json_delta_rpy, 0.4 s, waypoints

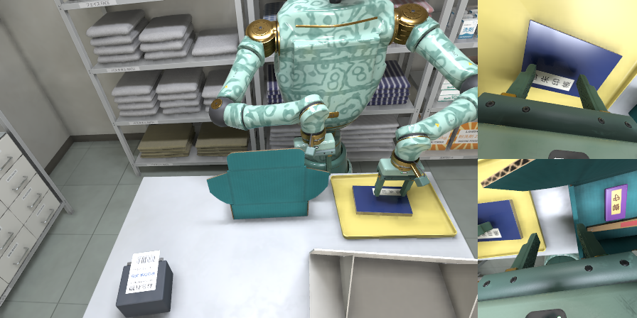R 465 -101 126, 13 8 -99, 1 -100 -8, 63. L 490 125 47, 0 -8 -100, 1 -100 8, 69. Base. Camera 1165 -232 827, -74 -10 -66, -4 99 -11

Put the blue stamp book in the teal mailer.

{"right": {"position": {"x": 4.6, "y": 101.3, "z": -25.9}, "rotation": {"roll": 4.9, "pitch": 5.0, "yaw": 0.8}}, "left": {"position": {"x": -0.5, "y": 42.2, "z": 15.4}, "rotation": {"roll": -7.3, "pitch": -0.1, "yaw": 0.1}, "grip": 0.56}, "base": {"forward": -0.1, "left": 0.0, "turn_left": 0.0}}
